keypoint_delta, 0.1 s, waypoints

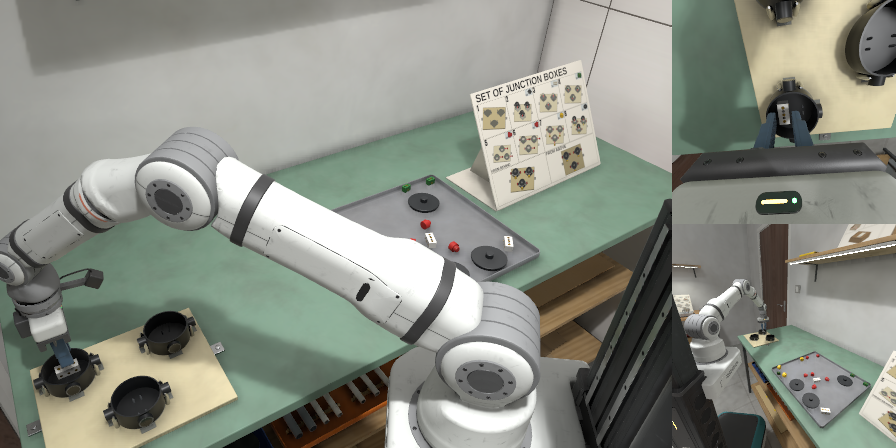R -475 761 630, 0 100 0, 51 1 -86, 22. Base. Camera 824, 0 60 80, 100 0 0

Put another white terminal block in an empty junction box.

R514479507495500508506500493 B500500500
